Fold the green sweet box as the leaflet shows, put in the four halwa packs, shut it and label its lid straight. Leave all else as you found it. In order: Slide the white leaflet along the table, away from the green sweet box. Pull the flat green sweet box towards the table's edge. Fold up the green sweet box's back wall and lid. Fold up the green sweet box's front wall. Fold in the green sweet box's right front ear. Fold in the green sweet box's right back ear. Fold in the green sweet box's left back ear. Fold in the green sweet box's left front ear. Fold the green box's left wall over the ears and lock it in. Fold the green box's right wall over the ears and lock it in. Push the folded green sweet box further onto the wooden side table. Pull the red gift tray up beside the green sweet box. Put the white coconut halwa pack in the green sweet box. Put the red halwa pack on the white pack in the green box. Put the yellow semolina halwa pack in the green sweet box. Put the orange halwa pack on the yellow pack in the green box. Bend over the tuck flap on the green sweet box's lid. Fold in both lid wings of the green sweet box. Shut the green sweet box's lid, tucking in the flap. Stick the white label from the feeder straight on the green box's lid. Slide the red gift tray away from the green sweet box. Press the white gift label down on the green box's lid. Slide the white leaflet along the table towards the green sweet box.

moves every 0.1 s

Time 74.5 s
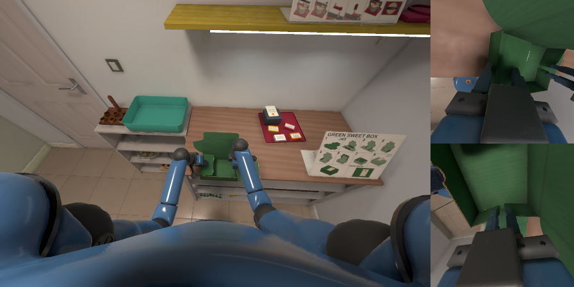C556 R531704346500600501505499600020e551650268 L483702347536591523593464496045e450653255

L503507501501500511500
hold
hold
hold
hold
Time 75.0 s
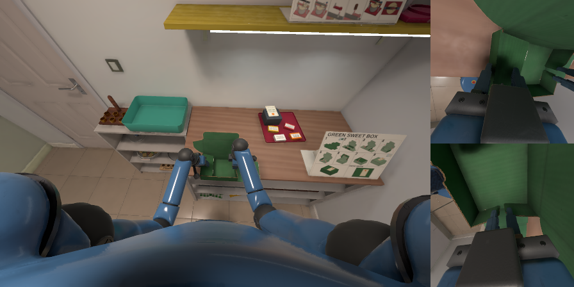C556 R531704345500600500505500600020e551650268 L483703347530592524595470496045e451653255

L500507503503499507500
L500512505508498514500
L499512506511498515500
L498512506512499514500
L496511507513499511500
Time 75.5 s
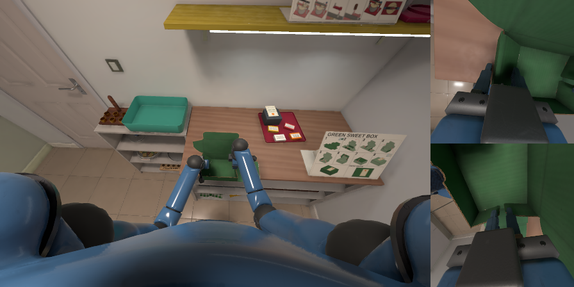C556 R531704346500600501505499600020e551650269 L482709349508591540600493496045e450653252

L496510509515499508500
L495508509517499505500
L495506508517500501500
L497503506511500500500
L499501503504500500500
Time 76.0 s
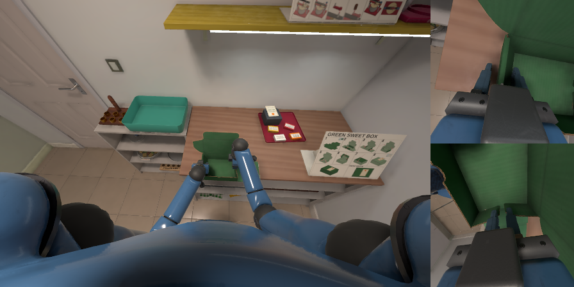C556 R531704346500600501505499600020e551650269 L480711352503579562600500496045e447653244

hold
L500501502
L500501502500500500460
L500501502500500500460
L500501501500500500460
hold
L500501502500500501462
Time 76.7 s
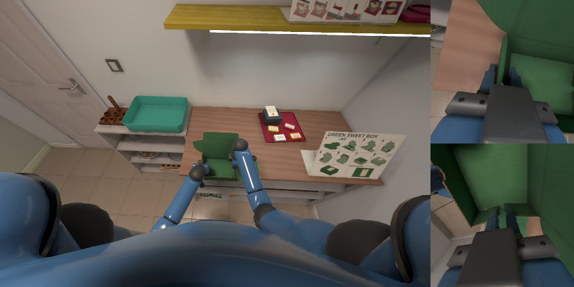C556 R530704346500600501505499600020e551650268 L481711352504578562600499496027e447653243

hold
L499503501499499502500
hold
hold
L502502502500501504500
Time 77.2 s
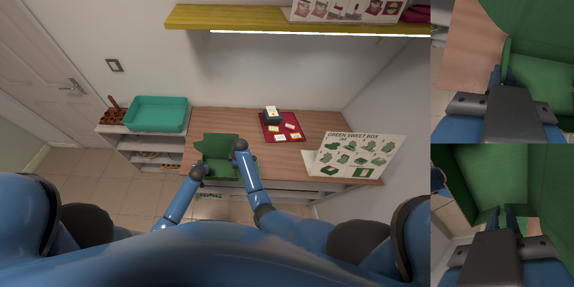C556 R531704346500600500505500600020e551650268 L480711351502579562600500497013e447653243

L501501502500501506500
L501500502500500507500
L501500502500500508500
L501500501500500507500
L501502501
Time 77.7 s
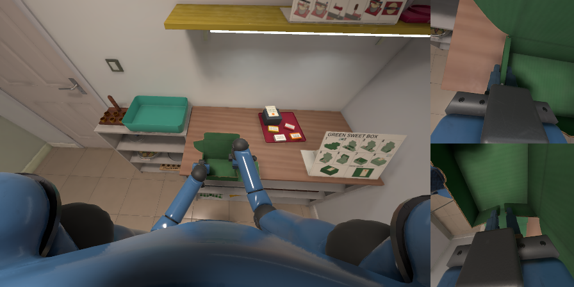C556 R531704346500600501505499600020e551650269 L480710352497578562600507496013e447653245

hold
hold
L501507501500500505509
L500512501
L499514501500500507500
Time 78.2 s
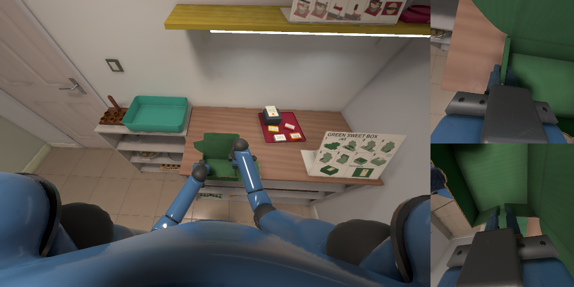C556 R531704346500600501505499600020e551650269 L480711352497578562600508496014e448653245

L498517501500499508500
L497519501500499509500
L497516502499500508509
L497515501499499507500
L498514501500499505509
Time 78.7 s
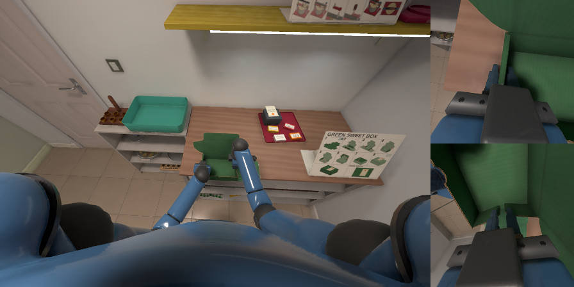C556 R531704346500600501505499600020e551650269 L479714353490578562599516496020e448653247

L498514501
L498513501500499503509
hold
hold
R503500498499500500525
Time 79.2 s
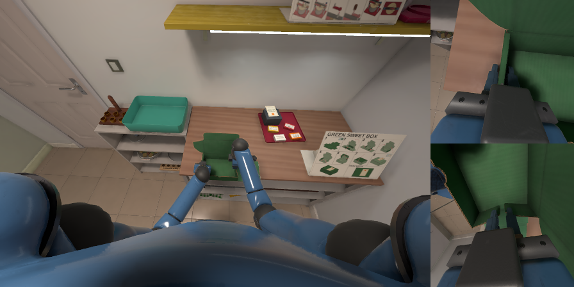C556 R531704346500600501505499600020e551650269 L479714352490578561598517495021e448653248

R506492497499499500500 L498511502
R513484498
R518479499499501501500
R523488494497508503500
R527501490496514506500
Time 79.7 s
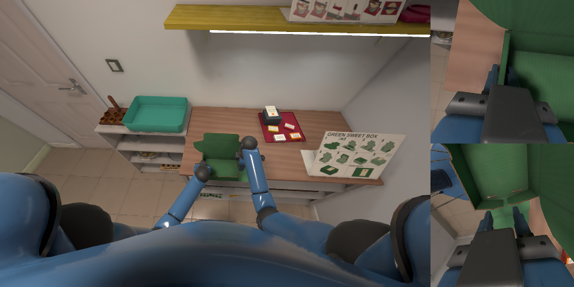C556 R540696342497600498512502599045e553651267 L479714352490579561598517495021e448653248

R528506488496516507500 L498510502
R528507487495516507500
R528506487495516506500
R528507487495516506500
R527507488495515507500
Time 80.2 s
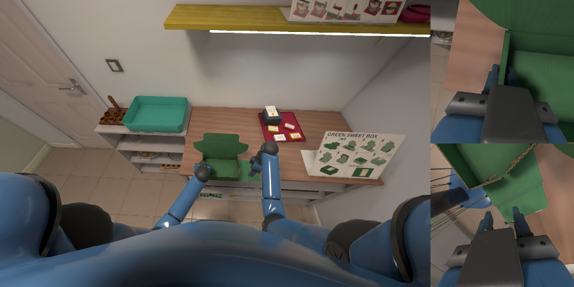C556 R556699335482598493540514590045e558652261 L479714352490579561598517495021e448653248

R527507488495516507500 L498509502
R525507487495516506500 L499509502502498501500
R522508487495516506500
R514510488495515507500
R506513488496515508500
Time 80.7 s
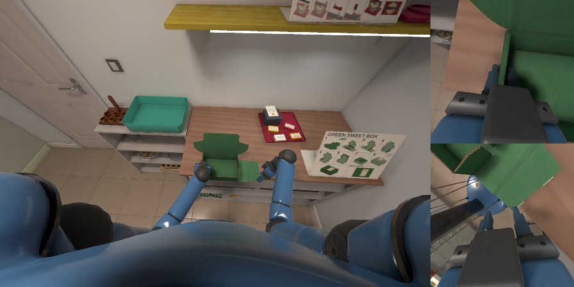C556 R567704327466594492562529573045e561652257 L479714352490579561599516495020e448653247

R503514487495515508500
R503514487495515507500
R504514488495516507500
R504514488495516508500 L499508502
R504513488495515508500
